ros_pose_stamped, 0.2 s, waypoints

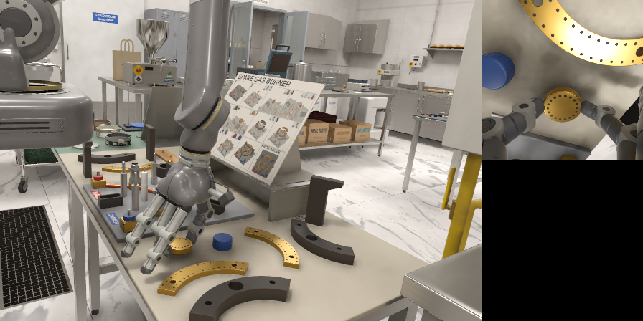R 324 -79 30, -8 12 -99, -91 -40 3, 46, tips 0 -36 175, 30 108 170, 0 34 177, -30 107 170. Base. Camera 66 -740 405, 49 83 -27, 87 -49 8
pose: {position: {x: 0.3236, y: -0.0790, z: 0.0301}, orientation: {x: -0.835, y: 0.545, z: 0.066, w: 0.028}}
gripper: {position: 0.0464}
thumb: {thumb_x: 0.0000, thumb_y: -0.0361, thumb_z: 0.1751}
index: {index_x: 0.0303, index_y: 0.1082, index_z: 0.1701}
middle: {middle_x: 0.0000, middle_y: 0.0337, middle_z: 0.1771}
ring: {ring_x: -0.0303, ring_y: 0.1066, ring_z: 0.1703}
base: {forward: 0.0000, left: 0.0000, turn_left: 0.000}

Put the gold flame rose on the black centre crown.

pose: {position: {x: 0.3250, y: -0.0784, z: 0.0622}, orientation: {x: -0.836, y: 0.544, z: 0.065, w: 0.028}}
gripper: {position: 0.0316}
thumb: {thumb_x: 0.0000, thumb_y: -0.0087, thumb_z: 0.1661}
index: {index_x: 0.0303, index_y: 0.1083, index_z: 0.1700}
middle: {middle_x: 0.0000, middle_y: -0.0069, middle_z: 0.1615}
ring: {ring_x: -0.0303, ring_y: 0.0985, ring_z: 0.1748}
base: {forward: 0.0000, left: 0.0001, turn_left: 0.000}
